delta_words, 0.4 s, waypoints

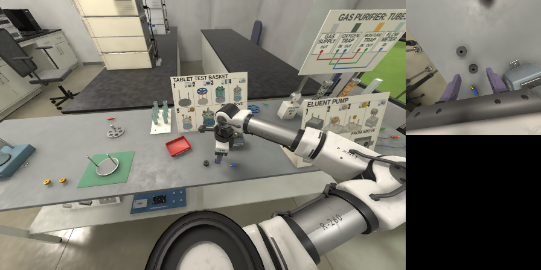R 70 498 359, -5 100 2, 10 -1 100, 58. Base. Camera 558, 0 72 70, 100 0 0

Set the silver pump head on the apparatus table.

R right 31 up 78 away 37 tipaway 6 cw 40 tipleft 13 open 17 B500500500
